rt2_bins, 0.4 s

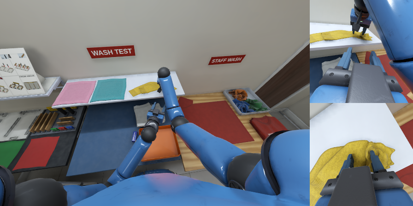R 728 -152 1187, 48 -16 -86, -32 -95 -1, 52. L 503 -83 1216, 91 -38 -18, -39 -92 0, 56. Base. Head -6 52. Camera 105 -8 1761, 61 -7 -79, -11 -99 0

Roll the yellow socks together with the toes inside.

0 129 132 127 128 128 128 113 128 128 128 128 128 128 103 128 128 128 128 128
